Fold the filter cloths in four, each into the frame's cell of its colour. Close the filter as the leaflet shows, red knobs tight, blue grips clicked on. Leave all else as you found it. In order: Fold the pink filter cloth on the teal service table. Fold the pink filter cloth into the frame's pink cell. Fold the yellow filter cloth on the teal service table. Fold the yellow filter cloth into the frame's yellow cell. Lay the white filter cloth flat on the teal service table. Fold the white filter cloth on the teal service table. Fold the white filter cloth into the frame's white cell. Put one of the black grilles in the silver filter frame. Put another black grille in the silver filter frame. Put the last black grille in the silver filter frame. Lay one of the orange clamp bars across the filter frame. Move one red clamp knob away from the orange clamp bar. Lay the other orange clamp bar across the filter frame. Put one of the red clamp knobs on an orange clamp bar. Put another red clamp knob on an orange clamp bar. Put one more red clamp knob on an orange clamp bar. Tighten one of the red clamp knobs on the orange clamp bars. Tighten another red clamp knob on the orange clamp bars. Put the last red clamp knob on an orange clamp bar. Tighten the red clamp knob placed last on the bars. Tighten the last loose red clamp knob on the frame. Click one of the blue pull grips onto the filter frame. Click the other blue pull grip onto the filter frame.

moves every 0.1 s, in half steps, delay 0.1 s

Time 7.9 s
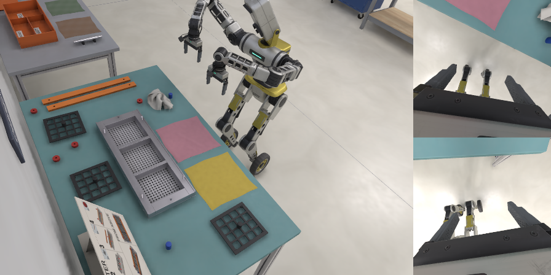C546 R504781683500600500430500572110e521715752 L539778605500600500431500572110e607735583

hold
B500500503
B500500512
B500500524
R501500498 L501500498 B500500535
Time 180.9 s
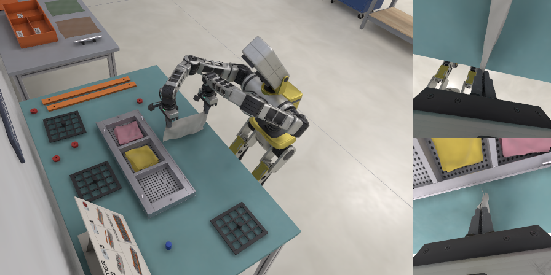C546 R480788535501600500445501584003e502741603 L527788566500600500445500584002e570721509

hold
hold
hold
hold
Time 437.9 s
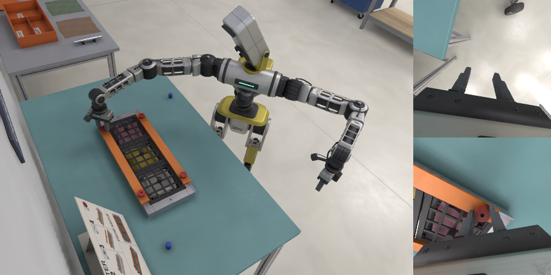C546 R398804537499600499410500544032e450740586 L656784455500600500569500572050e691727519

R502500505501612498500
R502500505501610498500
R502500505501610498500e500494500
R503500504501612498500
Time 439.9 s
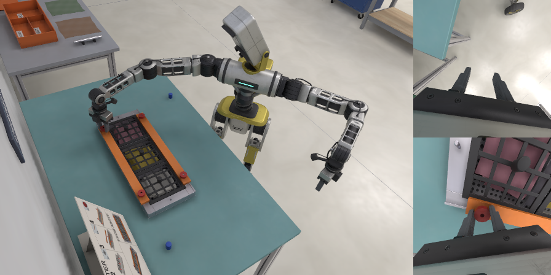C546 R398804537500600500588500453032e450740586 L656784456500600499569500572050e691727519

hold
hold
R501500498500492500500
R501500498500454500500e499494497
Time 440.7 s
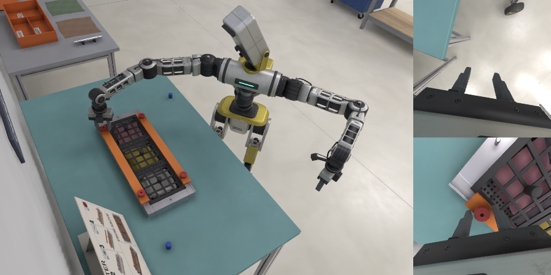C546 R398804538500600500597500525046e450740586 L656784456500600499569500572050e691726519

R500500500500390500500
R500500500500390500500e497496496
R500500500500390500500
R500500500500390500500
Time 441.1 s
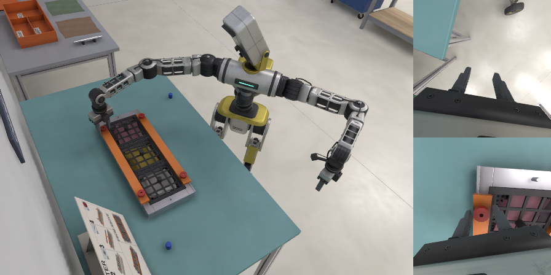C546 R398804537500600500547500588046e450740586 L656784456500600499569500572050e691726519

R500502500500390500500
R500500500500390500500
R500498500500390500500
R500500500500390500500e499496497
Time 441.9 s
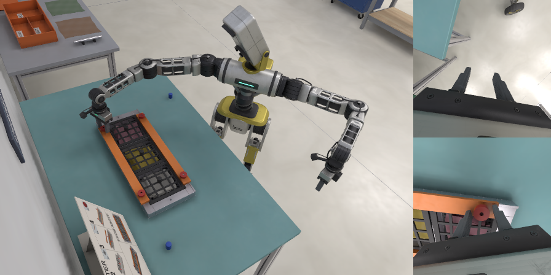C546 R398804538500600500409500541046e450740586 L656784456500600499569501572050e691726519

R501500498500390500500
R501500498500390500500e498496495
R500500500500390500500
R500500500500390500500
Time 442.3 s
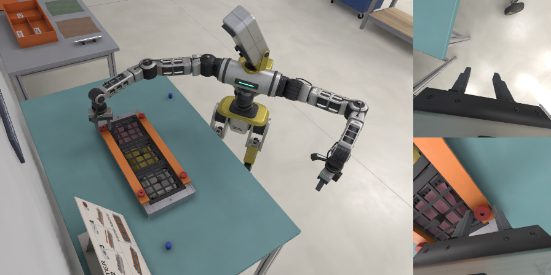C546 R398804537500600500408500461046e450740586 L656784456500600499569500572050e691726519

R499500502500390500500
R500500500499390502500
R500500500499390502500
R500500500500390500500e499496497
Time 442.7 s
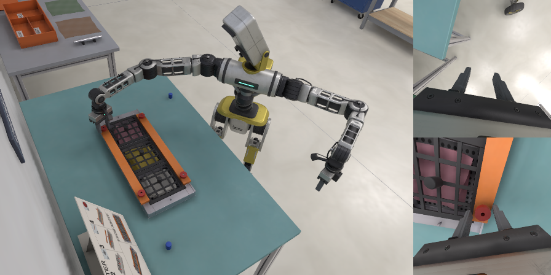C546 R398804538500600500466500406046e450741587 L656784456500600499569501572050e691726519

R500500500500390500500
R498500499500390500500
R499500502500398500500
R500500500500436500500
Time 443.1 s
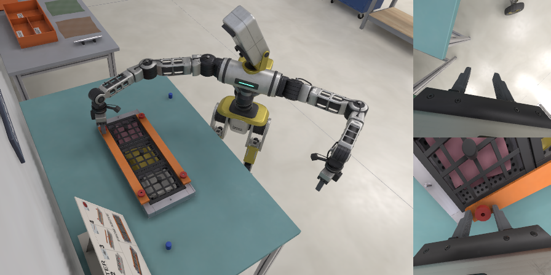C546 R398804538500600500544500410046e450740586 L656784456500600499569501572050e691726519

R500500500500476500500
hold
hold
R500500500500502500474
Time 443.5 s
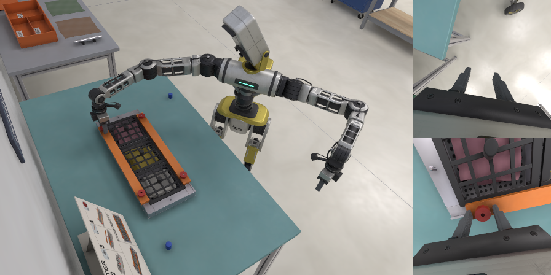C546 R398804538500600500554500416046e450740586 L656784456500600499569500572050e691726519

hold
hold
R499500502500500500500
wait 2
R499500502500546500500
R499500502500592500500
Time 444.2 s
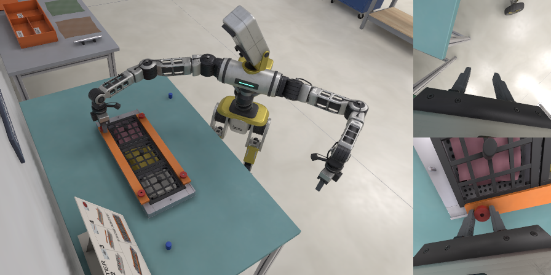C546 R398804537500600500550500413032e450741586 L656784456500600499569500572050e691726519

R499500502500608500500e499494502
R499500502500610500500
R499500502500612500500
R498500503500612500500
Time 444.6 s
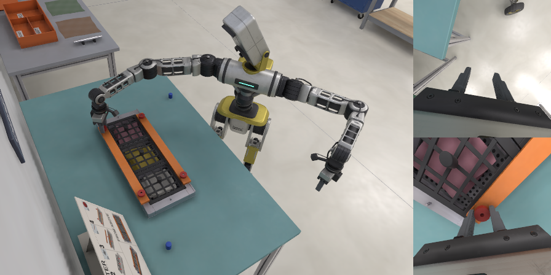C546 R398804537500600500473500404032e450740586 L656784456500600500569500572050e691727519

R498500503500610500500
R498500503500610500500
R500500504501612498500e500494500
R500500504501612498500
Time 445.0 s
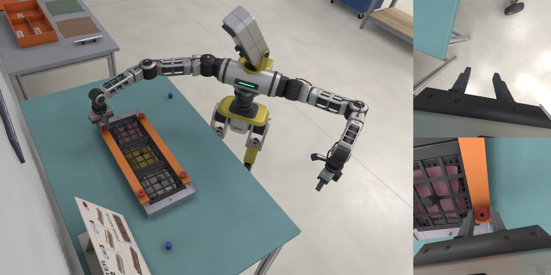C546 R398804537500600500411500455032e450740586 L656784456500600499569500572050e691727519

R500500504501610498500
R500500504501610498500
R500500504501612498500
R502500505501612498500
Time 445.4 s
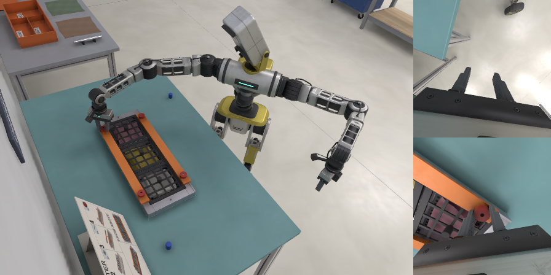C546 R398804537499600500406500534032e450740586 L656784456500600499569500572050e691727519

R502500505501610498500
R503500504501610498500e499494497
R503500504501612498500
R503498504499612497500
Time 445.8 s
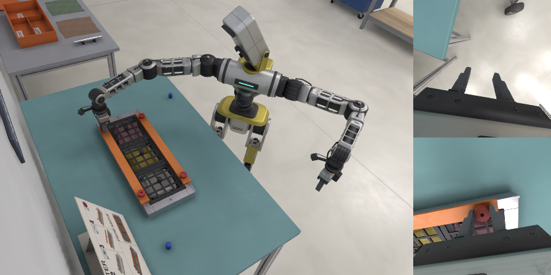C546 R398804537499600500461500592032e450740586 L656784455500600499569500572050e691726519

R503498504499610497500
R503498504501610498500
R503498504500612500500
R503498502500612500500e497494501
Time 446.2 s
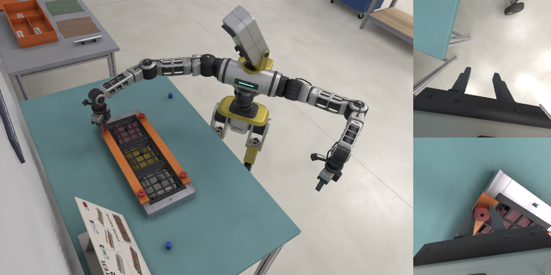C546 R398804537500600500541500591032e450740586 L656784456500600500569500572050e691726519

R502498501500610500500
R502498501500610500500
R502498501500610500500
R502498501500610500500
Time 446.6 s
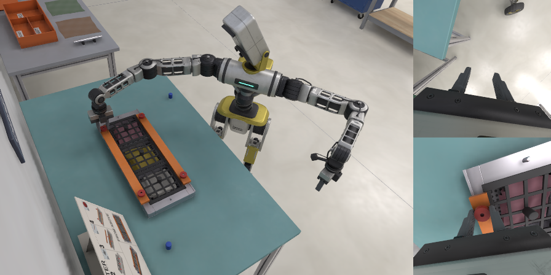C546 R398804537500600500595500531032e450740586 L656784456500600499569500572050e691726519

R502498501500610500500
R502498501500604500500
R499498502500566500500e500494500
hold
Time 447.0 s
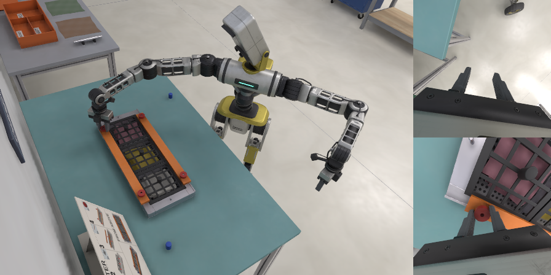C546 R398804537500600500590500457032e450740586 L656784456500600499569500572050e691726519

hold
R499498502500500500500
R499498502500500500514
hold
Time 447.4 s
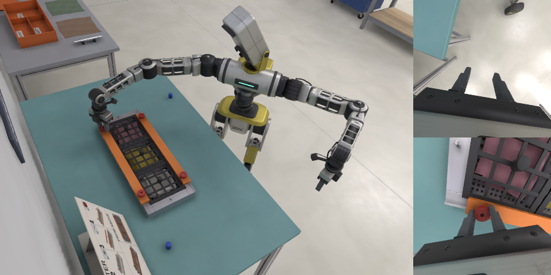C546 R398804537500600500588500453037e450740586 L656784456500600499569500572050e691727519

hold
R501500498
R501500498500492500500
R501500498500454500500
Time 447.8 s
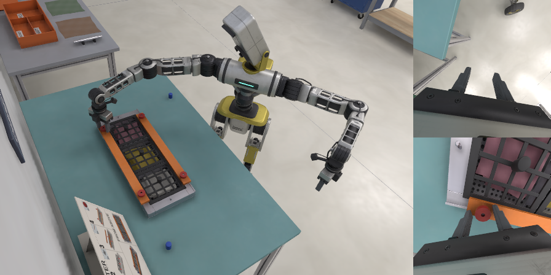C546 R398804538500600500589500455046e450739586 L656784456500600499569501572050e691727519

R500500500500412500500
R500500500500394500500
R500500500500390500500
R500500500500390500500
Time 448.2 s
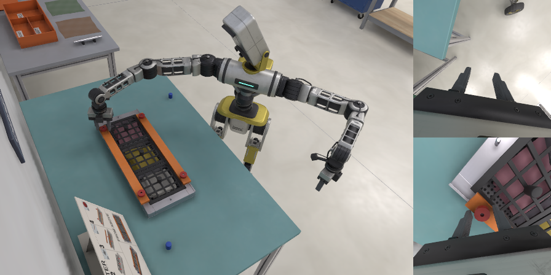C546 R398804538500600500597500525046e450740586 L656784456500600499569500572050e691727519

R500500500498390499500e501494503
R500500500500390500500
R500500500500390500500
R501502498500390500500
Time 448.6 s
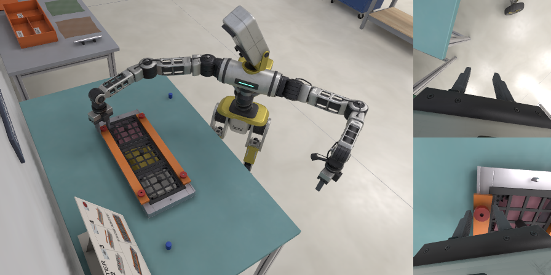C546 R398804538500600500547500588046e450740586 L656784456500600499569501572050e691727519

R500500500500390500500
R500500500500390500500
R500500500500390500500
R500500500500390500500e500494500
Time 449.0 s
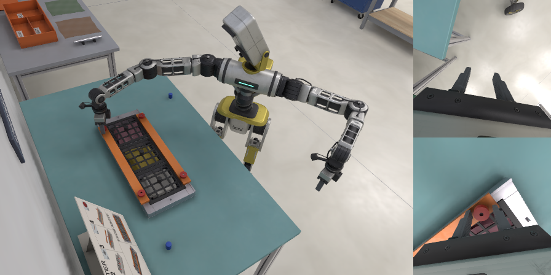C546 R398804538500600500468500595046e450740586 L656784456500600499569501572050e691727519

R500500500500390500500
R500498500500390500500
R500500500500390500500
R500500500500390500500
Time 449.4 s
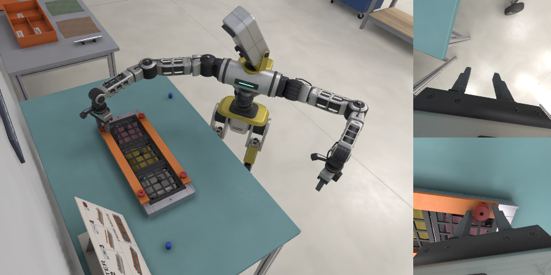C546 R398804537500600500409500541046e450740586 L656784456500600499569501572050e691727519

R500500500500390500500
R500500500500390500500
R500500500500390500500e502494501
R500500500500390500500
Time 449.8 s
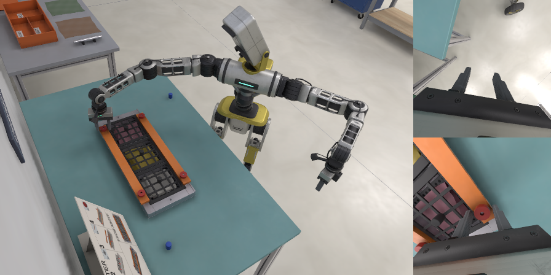C546 R398804538500600500408500461046e450740586 L656784456500600499569501572050e691727519

R500500500500390500500
R500502500500390500500
R500500500500390500500
R500500500500390500500
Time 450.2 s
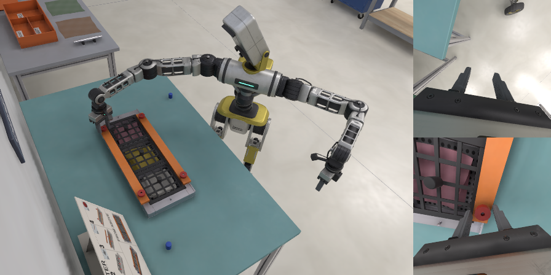C546 R398804538500600500466500406046e450740586 L656784456500600499569500572050e691726519

R500500500498390499500
R500500500498390499500e501494503
R500500500499398502500
R498500499499436502500
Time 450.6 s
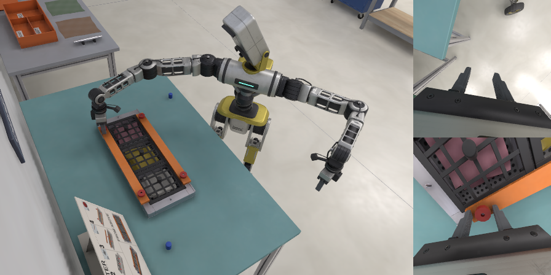C546 R398804537500600500544500410046e450740586 L656784456500600499569500572050e691727519

R499502502500476500500
R500502500
hold
R500500500500502500474
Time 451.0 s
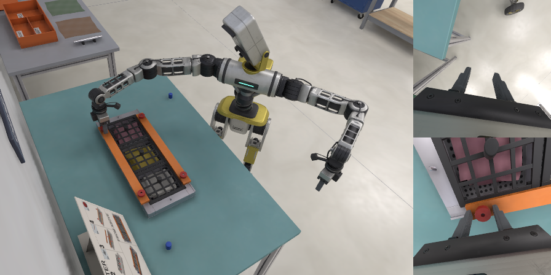C546 R398804538500600500554500416046e450740586 L656784456500600499569501572050e691727519

R500500500
hold
hold
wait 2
R499500502500546500500
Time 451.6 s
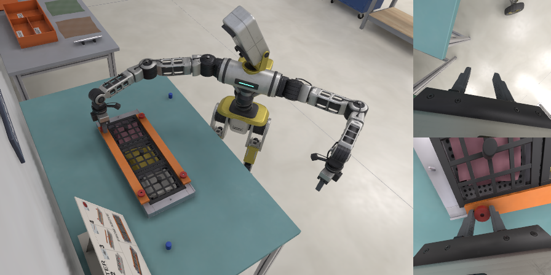C546 R398804537500600500553500415032e450740586 L656784456500600499569500572050e691727519

R499500502500592500500
R499500502502608501500
R499500502502610501500
R499500502501612498500e500492496
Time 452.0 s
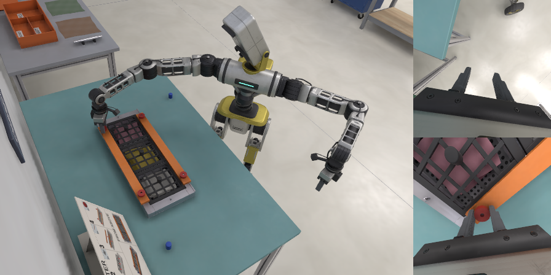C546 R398804537500600500483500401032e450741586 L656784456500600499569500572050e691727519

R498500503501612498500
R498500503503612499500
R498500503503612499500
R500500504501610498500
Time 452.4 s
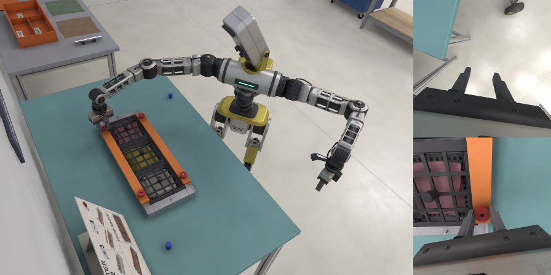C546 R398804537500600499416499446032e450740586 L656784456500600499569500572050e691727519

R500500504501610498500
R500500504501612498500
R500500504501612498500
R500500504501612498500
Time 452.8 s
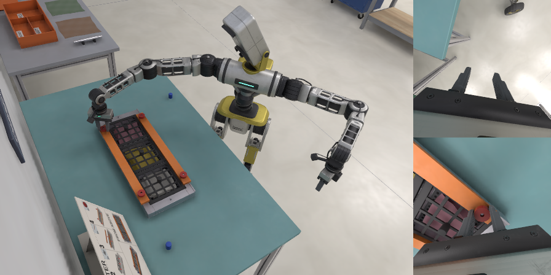C546 R398804537499600500403499525032e450741586 L656784456500600500569500572050e691727519

R502500505501612498500e497494496
R503500504501612498500
R503500504499610497500
R503500504499610497500
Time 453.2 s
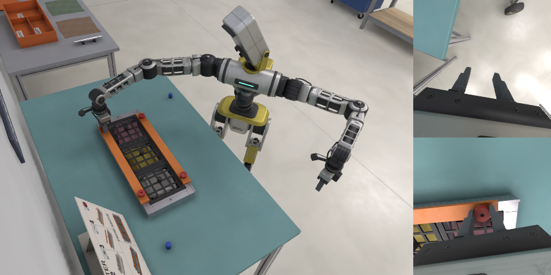C546 R398804537499600500452499588032e450740586 L656784455500600499569500572050e691726519

R503500504499612497500
R503498504499612497500
R503498504499610497500e498494499
R503498502498610499500
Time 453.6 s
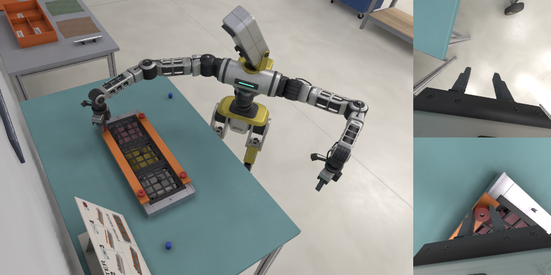C546 R398805537500600500531500595032e450740586 L656784456500600500569500572050e691727519

R503498502500612500500
R502498501500612500500
R502498501500612500500
R502498501500612500500
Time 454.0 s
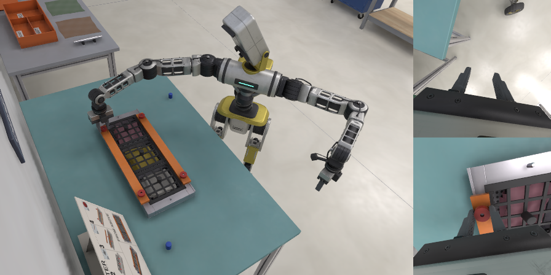C546 R398805537500600500591500541032e450740586 L656784456500600499569500572050e691727519

R502498501500610500500
R502498501500610500500e499494502
R500498500500602500500
R500498500500564500500
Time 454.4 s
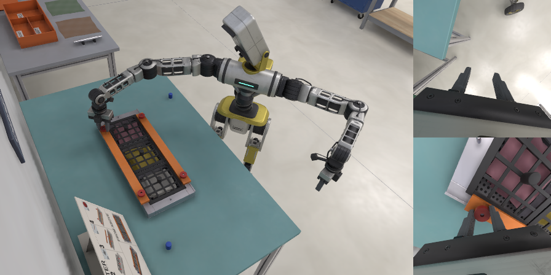C546 R398805537500600500593500463032e450740586 L656784456500600499569500572050e691727519

R500498500500524500500
hold
hold
R500498500500500500514
hold
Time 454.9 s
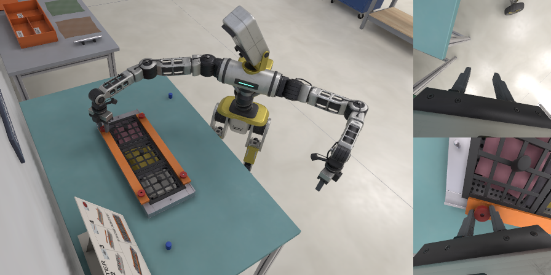C546 R398805537500600500588500453032e450740586 L656784456500600499569500572050e691727519

hold
hold
R500500500500492500500
R500500500500458500500
